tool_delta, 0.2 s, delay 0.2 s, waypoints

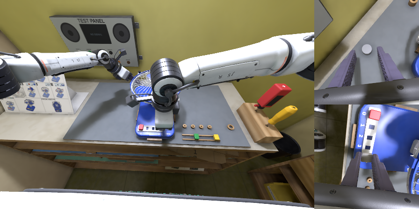R 20 384 222, 1 99 15, 1 -15 99, 25. L -128 415 557, 45 79 41, 67 0 -74, 49. Camera 489, 0 76 65, 100 0 0

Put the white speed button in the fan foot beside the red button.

R562509511499501503475 L500500499
